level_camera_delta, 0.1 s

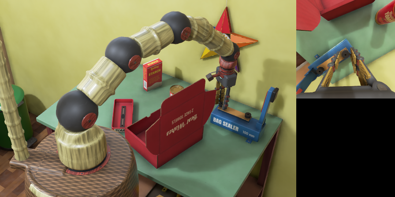R 325 1313 1530, -1 100 0, -39 -1 92, 36. Base. Camera 1425, 0 64 77, 100 1 0

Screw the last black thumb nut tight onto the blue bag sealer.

R500500500500476499484 B500500500
